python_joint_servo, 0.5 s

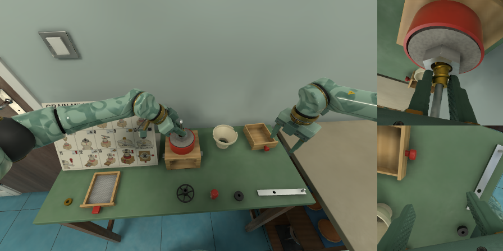R joints 89 66 -100 100 -121 91 68, 440 -379 982, -1 1 -100, -87 -49 1, 70. L joints 78 25 -91 83 -104 54 -36, 526 -6 978, 14 -58 -81, 97 25 -1, 21. Torso joints 401. Base. Camera 125 -5 1438, 68 -5 -73, -7 -100 0
right.servo_j([1.560, 1.158, -1.752, 1.752, -2.105, 1.581, 1.195])
right.gripper.move(0.070)
left.servo_j([1.367, 0.429, -1.592, 1.454, -1.824, 0.942, -0.631])
left.gripper.move(0.021)
torso.move(0.401)
base.move(0.000, 0.000, 0.000)

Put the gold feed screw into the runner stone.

right.servo_j([1.522, 0.988, -1.734, 1.657, -2.110, 1.566, 1.258])
right.gripper.move(0.030)
left.servo_j([1.385, 0.460, -1.588, 1.495, -1.822, 0.957, -0.623])
left.gripper.move(0.044)
